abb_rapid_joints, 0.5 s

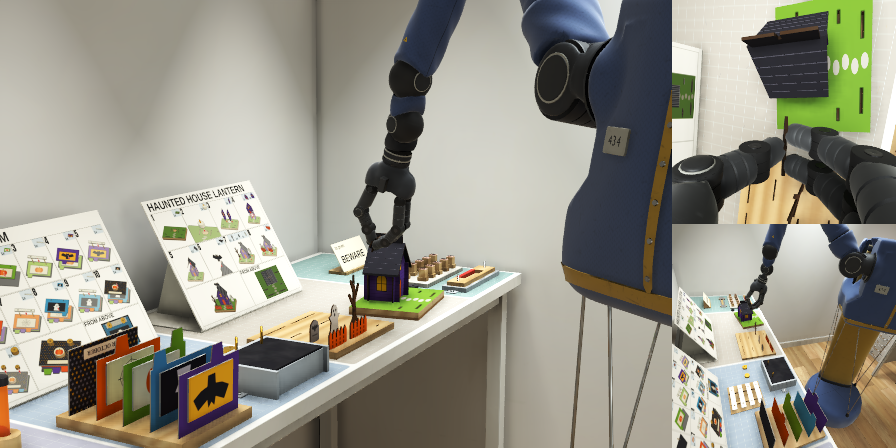R joints 11 140 -77 135 -16 -12 -32, 182 -790 163, 9 -31 -95, -62 72 -30, 0, tips 0 -10 176, 15 10 177, -15 10 178. Torso joints 714. Base. Camera 1143 1126 551, -41 -90 -17, -91 41 0
MoveAbsJ [10.6,139.7,-77.3,135.0,-15.7,-12.2,-31.9], vmax, fine, tool0;
g_MoveTo 0.0;
Set_thumb [0.0,-9.9,176.1];
Set_index [15.2,10.1,177.5];
Set_middle [-15.2,10.2,177.6];
Set_torso [713.8];
Set_base [0.0,0.0,0.0];

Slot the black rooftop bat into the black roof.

MoveAbsJ [10.1,143.7,-81.2,122.2,-16.1,13.1,-42.4], vmax, fine, tool0;
Set_thumb [0.0,4.2,169.4];
Set_index [15.2,-0.6,172.8];
Set_middle [-15.2,-1.7,172.6];
Set_base [0.0,0.1,0.0];
